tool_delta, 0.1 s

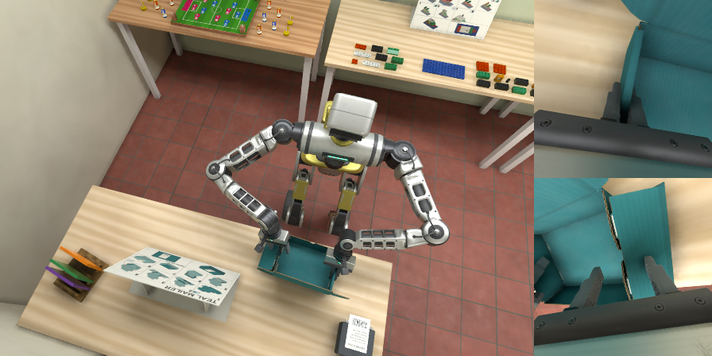R 18 1325 320, 21 94 -27, -90 29 32, 62. L 232 1372 219, -16 86 -48, -94 1 33, 9. Base. Camera 2188, -2 90 43, 100 2 0

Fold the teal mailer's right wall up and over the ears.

R503511492515498502505 L499501502500500500491 B500500500
